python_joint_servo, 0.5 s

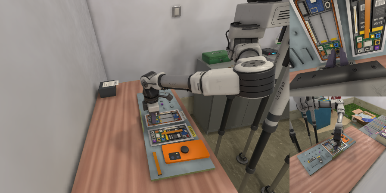R joints -64 94 102 113 91 78 130, 687 62 37, 0 0 -100, 0 100 0, 13. Torso joints 690. Base. Camera 750 642 544, -5 -85 -53, -99 12 -11
arm.servo_j([-1.109, 1.637, 1.773, 1.977, 1.592, 1.358, 2.276])
arm.gripper.move(0.013)
torso.move(0.690)
base.move(0.000, 0.000, 0.000)

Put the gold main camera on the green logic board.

arm.servo_j([-1.107, 1.632, 1.781, 1.974, 1.599, 1.353, 2.276])
arm.gripper.move(0.028)
